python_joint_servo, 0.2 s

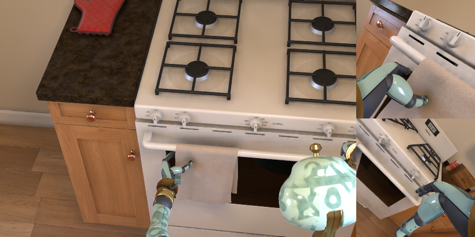R joints 152 21 46 96 -66 -57 58, 444 -97 939, 0 0 -100, 100 0 0, 81, tips 13 -10 103, 18 89 104, 3 90 105. L joints 47 56 117 54 -130 15 109, 576 366 748, 76 -63 -19, -64 -77 0, 37, tips 13 -15 105, 17 -64 106, 3 -64 106. Torso joints 508. Camera -563 149 2215, 66 13 -74, 14 -99 -5
right.servo_j([2.662, 0.372, 0.809, 1.667, -1.143, -0.992, 1.005])
right.gripper.move(0.081)
right.move_thumb(0.013, -0.010, 0.103)
right.move_index(0.018, 0.089, 0.104)
right.move_middle(0.003, 0.090, 0.105)
left.servo_j([0.817, 0.970, 2.041, 0.944, -2.276, 0.259, 1.898])
left.gripper.move(0.037)
left.move_thumb(0.013, -0.015, 0.105)
left.move_index(0.017, -0.064, 0.106)
left.move_middle(0.003, -0.064, 0.106)
torso.move(0.508)

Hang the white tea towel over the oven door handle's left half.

left.servo_j([0.824, 0.988, 2.015, 0.937, -2.277, 0.278, 1.923])
left.gripper.move(0.049)
left.move_thumb(0.013, -0.007, 0.105)
left.move_index(0.017, -0.071, 0.106)
left.move_middle(0.003, -0.071, 0.106)
